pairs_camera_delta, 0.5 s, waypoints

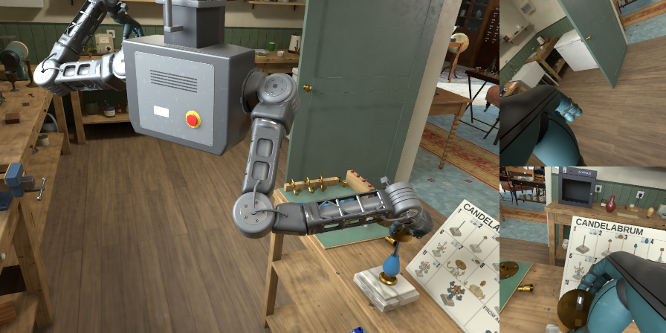R 440 185 1062, -12 60 79, 99 -2 16, 51, tips 15 13 124, 24 79 125, 6 79 125, -10 43 56. L -467 -480 1498, -6 89 46, -44 39 -81, 96, tips 15 12 123, 21 -106 124, 4 -106 125, -13 -107 122. Base. Camera 861, 6 -89 -46

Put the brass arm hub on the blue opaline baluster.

R: position x=-4 y=+51 z=+26 rotation rx=-0.1 ry=+0.1 rz=+0.0 grip=-15 thumb thumb_x=+2 thumb_y=+24 thumb_z=-4 index index_x=-1 index_y=-13 index_z=-2 middle middle_x=+0 middle_y=-11 middle_z=-3 ring ring_x=+0 ring_y=+0 ring_z=+0 | L: position x=+0 y=+0 z=+0 | base forward=+0 left=+0 turn_left=+0.0
